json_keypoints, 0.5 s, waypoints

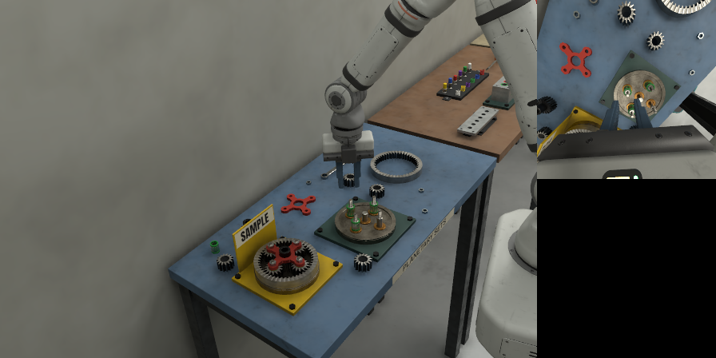R 497 -90 122, 0 0 -100, -92 -40 0, 25. Base. Camera 143 881 814, 42 -73 -54, -89 -44 -11
{"arm": {"points": [497.6, -89.6, 242.4, 518.0, -80.8, 122.3, 476.4, -99.0, 122.5]}, "base": [0.0, 0.0, 0.000]}

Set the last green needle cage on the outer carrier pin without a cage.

{"arm": {"points": [584.3, -23.6, 273.7, 605.3, -8.2, 153.7, 562.3, -38.4, 153.8]}}
